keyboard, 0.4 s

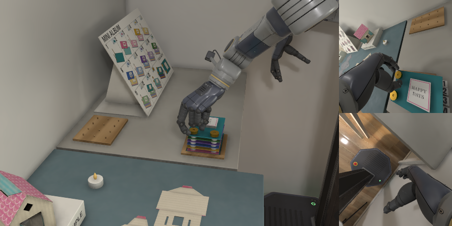R 464 523 1349, 62 76 -18, -76 64 9, 96, tips 15 -12 123, 21 106 124, 4 106 125, -13 107 122, -28 104 102. L 69 527 920, -2 100 0, 91 2 42, 30, tips 15 -24 124, 24 -69 125, 7 -70 125, -10 -40 66, -22 -39 60. Base. Camera 1401, 0 46 89, 100 0 0

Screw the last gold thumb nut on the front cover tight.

L> w1 q45 x1
